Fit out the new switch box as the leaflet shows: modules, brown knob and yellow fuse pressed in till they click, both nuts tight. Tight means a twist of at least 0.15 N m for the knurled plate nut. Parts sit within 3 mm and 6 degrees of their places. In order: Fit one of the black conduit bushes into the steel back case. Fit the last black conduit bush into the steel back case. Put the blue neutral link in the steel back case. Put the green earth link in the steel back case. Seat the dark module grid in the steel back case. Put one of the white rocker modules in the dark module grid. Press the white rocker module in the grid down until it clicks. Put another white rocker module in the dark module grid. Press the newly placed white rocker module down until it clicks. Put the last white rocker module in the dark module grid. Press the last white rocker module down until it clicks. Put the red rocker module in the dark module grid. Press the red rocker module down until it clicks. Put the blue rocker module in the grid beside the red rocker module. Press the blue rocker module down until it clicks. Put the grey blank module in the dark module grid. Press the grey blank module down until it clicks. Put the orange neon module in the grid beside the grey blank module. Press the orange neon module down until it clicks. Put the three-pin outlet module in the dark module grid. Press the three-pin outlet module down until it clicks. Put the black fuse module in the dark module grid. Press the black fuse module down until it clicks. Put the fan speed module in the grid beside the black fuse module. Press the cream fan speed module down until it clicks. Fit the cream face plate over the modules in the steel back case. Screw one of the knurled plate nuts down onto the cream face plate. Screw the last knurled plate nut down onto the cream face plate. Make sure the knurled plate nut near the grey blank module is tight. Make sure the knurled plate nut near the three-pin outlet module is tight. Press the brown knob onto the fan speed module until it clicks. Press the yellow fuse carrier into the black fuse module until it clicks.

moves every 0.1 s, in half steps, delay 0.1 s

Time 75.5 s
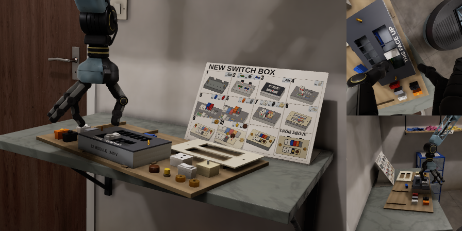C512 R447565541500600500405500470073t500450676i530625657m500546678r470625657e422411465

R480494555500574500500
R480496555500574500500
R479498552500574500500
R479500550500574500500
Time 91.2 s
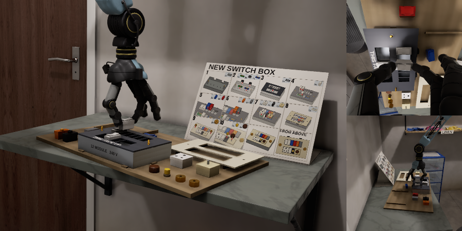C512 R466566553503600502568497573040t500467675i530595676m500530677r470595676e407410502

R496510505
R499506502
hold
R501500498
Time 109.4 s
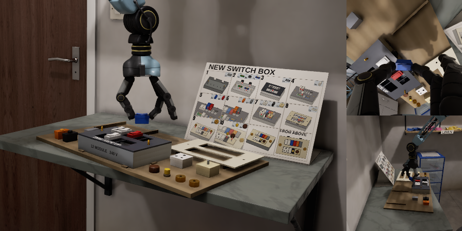C512 R477564562504600501598496518040t500467676i530595676m500530678r470594676e405415515

R474504459499430502500
R476510460499434502500
R480512467500444500500
R483514474500458500500
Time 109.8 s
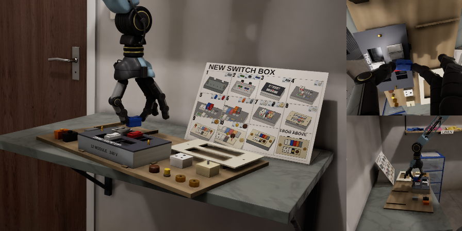C512 R471565553503600502577496563040t500467676i530595677m500530678r470594676e408411504

R490516485499476502500
R496514493499490502500
R499510498
R498506499
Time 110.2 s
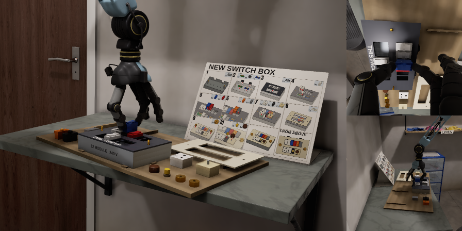C512 R470568551502600502566497575040t500467676i530595677m500530678r470594676e410411500

R500504500500500500500
hold
hold
hold
hold
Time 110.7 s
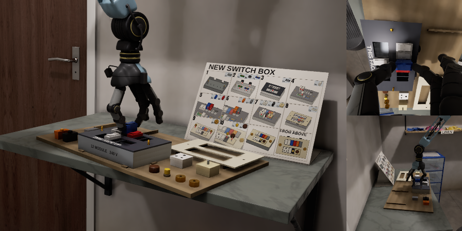C512 R470569551502600502566497575040t500467676i530595677m500530678r470594676e410411500

R501504498
R501506498499498502500
R501508498
R500508500
R500510500
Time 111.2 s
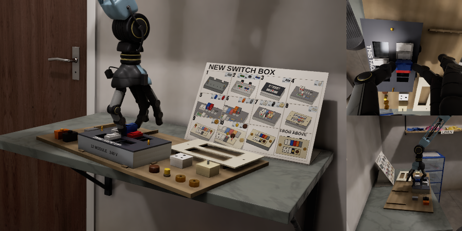C512 R470570550501600502565498576040t500467676i530595677m500530678r470594676e411412500

R500510500
R500510500
R500508500
R500508500
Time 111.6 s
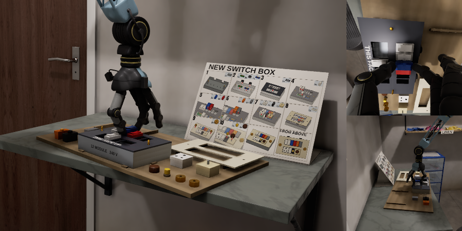C512 R470572550501600502565498576040t500467676i530594677m500530678r470594676e413414501

R500506500
hold
hold
Rt500506499m500491498
Rt500499500m500499500
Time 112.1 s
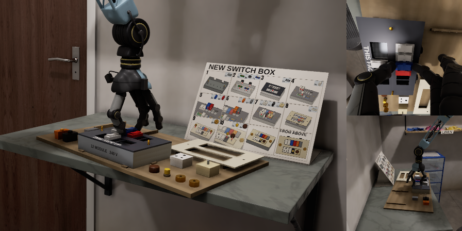C512 R470573550501600502565498576040t500467675i530595677m500530678r470594676e413414502

Rm500501500
Rt500499500
Rt500498500m500500499
R500500500i500502499m500501499r500502499
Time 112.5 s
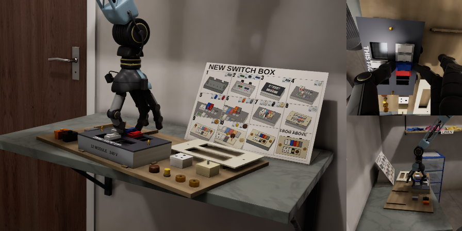C512 R470573550501600502565498576042t500467675i530595677m500532678r470594676e413414502

R500494500t500494501m500504500
R500486500t500493500m500504500
R498476499t500493500m500503500
R501472502t500497500i500506497r500506497
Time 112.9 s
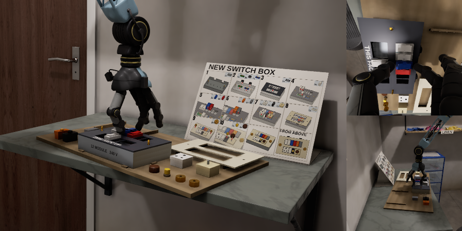C512 R470570550501600502565497576052t500461675i530596676m500536678r470595675e412413501

R516478517t500501500i500516491r500514493
R528490533498500501500i500519489r500521488
R532502539497500503500i500518488
R529506536497500503500i500513490r500513491
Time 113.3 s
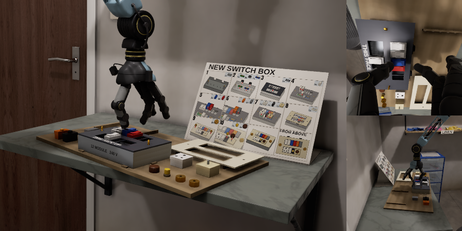C512 R473567555501600501565499576052t500461675i530613667m500536678r470612667e412413502

R517514520i500509493r500509493
R506522508
R500524500i500503497r500504497
R500522500i500501499
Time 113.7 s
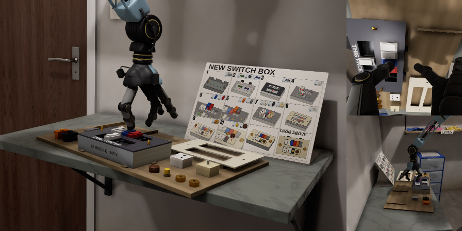C512 R477570558499600500566501576051t500462675i530624658m500536678r470624658e415419506

R500522500t500499501
Rr500501499
Rt500499502
hold
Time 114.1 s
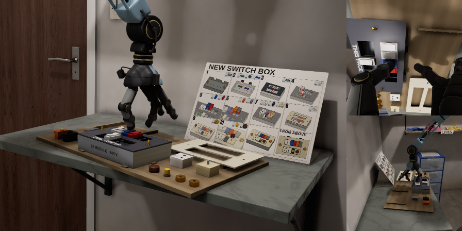C512 R477570558498600499566502576051t500462675i530625657m500536678r470623659e416419506

Rt500496502m500503500
R498512499t500491502m500507500
R495502503t500487502m500510500
R478486510t500485502
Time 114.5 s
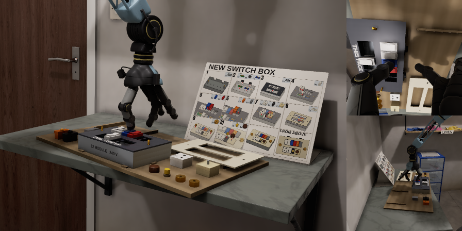C512 R477570559498600499565502576057t500460675i530625657m500540678r470623659e416419506

R458472523t500486501
R431466542504500495500t500496500
R412474558t500502499
R400488564t500505499
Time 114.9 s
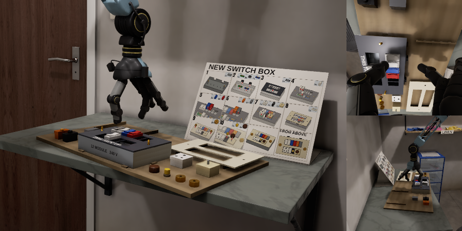C512 R466565565501600501566499576076t500447677i530625657m500546678r470623659e409414507

R400500564502500499500
R403518561
R408534557
R425546549500500500500
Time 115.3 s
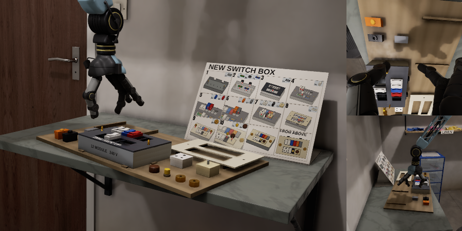C512 R445566578502600502566497575072t500451676i530625657m500546678r470623659e398410515

R445548538502502499500
R467540521
R481528509
R493516502
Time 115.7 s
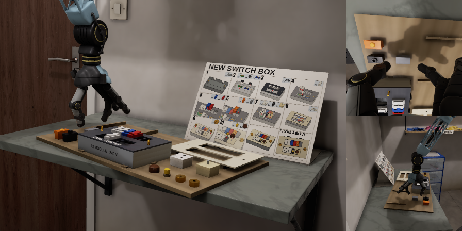C512 R435575585503600502566496575072t500452676i530625657m500546678r470623659e394414524

R498508499
hold
hold
hold
R502504501t500503500m500497501
